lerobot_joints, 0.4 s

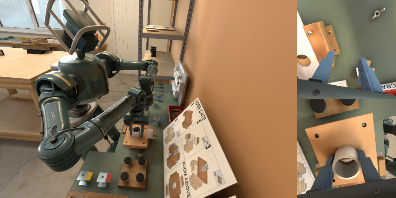R joints 85 47 -78 117 90 -98 -31, 399 -171 122, 1 0 -100, -98 -19 -1, 43. L joints 90 19 -88 106 90 -92 70, 389 12 101, 1 -1 -100, 28 96 -1, 44. Torso joints 343. Base. Camera 543 -616 606, -18 83 -53, 97 25 6
{"right_j1.pos": 85.4, "right_j2.pos": 47.1, "right_j3.pos": -78.4, "right_j4.pos": 117.0, "right_j5.pos": 90.4, "right_j6.pos": -98.3, "right_j7.pos": -31.4, "right_grip.pos": 39, "left_j1.pos": 89.8, "left_j2.pos": 19.0, "left_j3.pos": -87.7, "left_j4.pos": 105.6, "left_j5.pos": 90.1, "left_j6.pos": -91.8, "left_j7.pos": 70.0, "left_grip.pos": 40, "t1.pos": 342.7, "forward.pos": 0.0, "left.pos": 0.0, "turn_left.pos": 0.0}

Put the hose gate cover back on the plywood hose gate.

{"right_j1.pos": 83.8, "right_j2.pos": 35.2, "right_j3.pos": -80.2, "right_j4.pos": 114.8, "right_j5.pos": 87.4, "right_j6.pos": -97.2, "right_j7.pos": -22.0, "right_grip.pos": 30, "left_j1.pos": 88.5, "left_j2.pos": 29.5, "left_j3.pos": -87.3, "left_j4.pos": 121.4, "left_j5.pos": 89.6, "left_j6.pos": -92.1, "left_j7.pos": 109.8, "left_grip.pos": 45, "t1.pos": 342.7, "forward.pos": -0.2, "left.pos": 0.2, "turn_left.pos": 0.0}
